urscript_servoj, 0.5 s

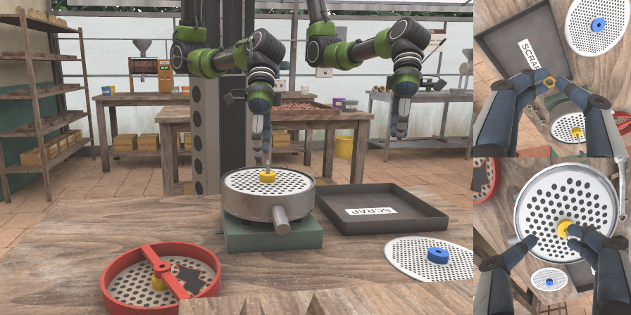R joints -1 -15 113 -30 -72 -129, 412 -263 1000, -1 1 -100, -68 73 2, 42, tips 0 -30 146, 12 29 147, -12 29 147. L joints -15 15 86 27 -71 136, 579 39 1032, -1 0 -100, 55 -84 0, 7, tips 0 12 145, 12 -13 146, -12 -12 146. Torso joints 843. Base. Camera 1016 -774 1189, -78 57 -26, 59 81 0
servoj([-0.0252, -0.2593, 1.9748, -0.5193, -1.2635, -2.2564]) # right
rq_move(170) # right
set_thumb([0.000, -0.030, 0.146]) # right
set_index([0.012, 0.029, 0.147]) # right
set_middle([-0.012, 0.029, 0.147]) # right
servoj([-0.2605, 0.2565, 1.4949, 0.4717, -1.2340, 2.3733]) # left
rq_move(241) # left
set_thumb([0.000, 0.012, 0.145]) # left
set_index([0.012, -0.013, 0.146]) # left
set_middle([-0.012, -0.012, 0.146]) # left
set_torso([0.843])
set_base([0.000, 0.000, 0.0000])

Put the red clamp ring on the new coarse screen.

servoj([0.3966, -0.0772, 1.8295, -0.4102, -1.1989, -2.4787]) # right
rq_move(168) # right
set_index([0.012, 0.030, 0.147]) # right
set_middle([-0.012, 0.030, 0.147]) # right
servoj([-0.2608, 0.2560, 1.4961, 0.4712, -1.2344, 2.3739]) # left
rq_move(255) # left
set_thumb([0.000, 0.006, 0.143]) # left
set_index([0.012, -0.007, 0.144]) # left
set_middle([-0.012, -0.006, 0.144]) # left
set_base([0.000, 0.000, 0.0003])
